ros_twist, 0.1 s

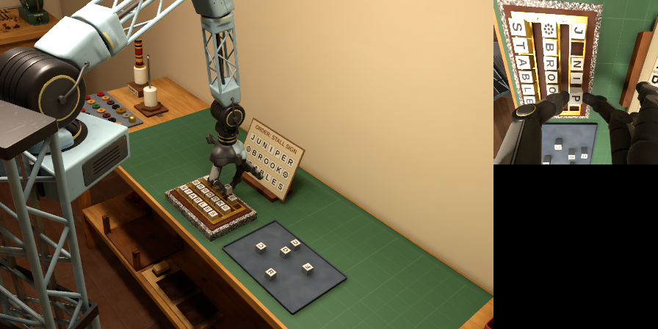R 631 -134 97, 3 -2 -100, 91 -42 4, 20, tips 0 -23 176, 30 111 167, 0 21 178, -30 115 165. Camera -579 -743 1094, 76 34 -56, 44 -90 5

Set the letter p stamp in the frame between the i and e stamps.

twist: {linear: {x: -0.002, y: -0.006, z: -0.059}, angular: {x: 0.00, y: 0.00, z: 0.00}}
gripper: {position: 0.006}
thumb: {thumb_x: 0.000, thumb_y: 0.000, thumb_z: 0.000}
index: {index_x: 0.000, index_y: 0.000, index_z: 0.000}
middle: {middle_x: 0.000, middle_y: 0.000, middle_z: 0.000}
ring: {ring_x: 0.000, ring_y: 0.000, ring_z: 0.000}
